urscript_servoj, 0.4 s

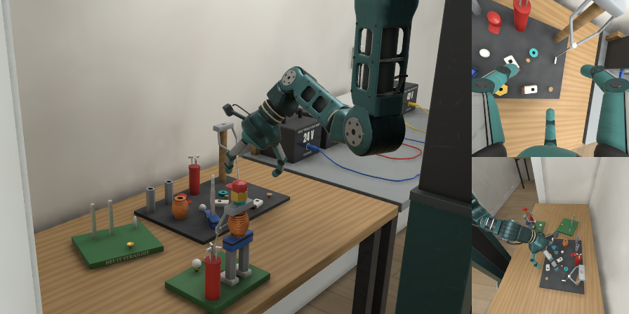R joints 24 -10 113 34 -81 72, 422 -104 125, 44 -31 -84, -32 -93 17, 113, tips 0 -67 153, 55 32 153, -55 32 153. Torso joints 813. Camera -384 936 606, 60 -72 -34, -77 -64 2
servoj([0.4258, -0.1716, 1.9747, 0.5957, -1.4087, 1.2578])
rq_move(59)
set_thumb([0.000, -0.067, 0.153])
set_index([0.055, 0.032, 0.153])
set_middle([-0.055, 0.032, 0.153])
set_torso([0.813])

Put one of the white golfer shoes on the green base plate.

servoj([0.3824, -0.2065, 2.0172, 0.6172, -1.3291, 1.5829])
rq_move(111)
set_thumb([0.000, -0.055, 0.153])
set_index([0.040, 0.023, 0.153])
set_middle([-0.040, 0.023, 0.153])
